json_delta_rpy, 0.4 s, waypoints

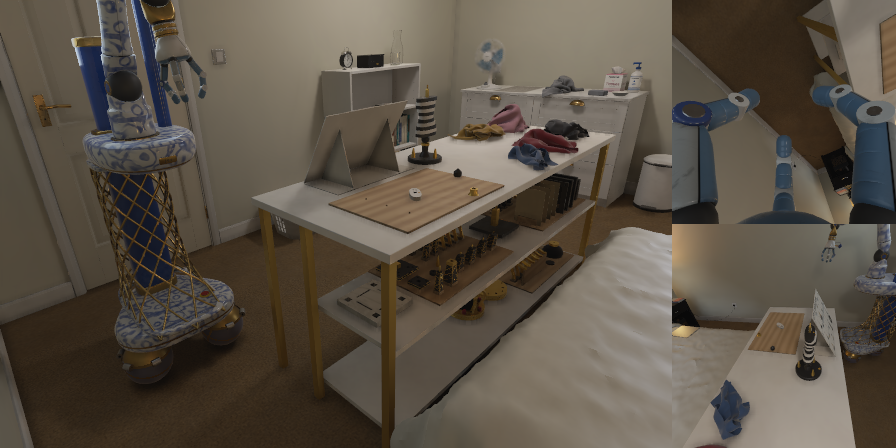R 500 30 1132, 15 8 -98, 86 49 18, 60, tips 0 -35 146, 34 19 147, -35 20 147. Base. Camera 1640 -436 1249, -70 59 -40, 66 75 -5

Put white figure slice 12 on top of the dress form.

{"arm": {"position": {"x": 1.1, "y": -0.5, "z": -0.5}, "rotation": {"roll": 0.0, "pitch": 0.1, "yaw": 0.0}, "grip": 0.43, "thumb": {"thumb_x": 0.0, "thumb_y": 0.3, "thumb_z": -0.1}, "index": {"index_x": 0.0, "index_y": 0.1, "index_z": -0.1}, "middle": {"middle_x": -0.2, "middle_y": 0.4, "middle_z": -0.4}}, "base": {"forward": -41.5, "left": 33.2, "turn_left": 0.0}}
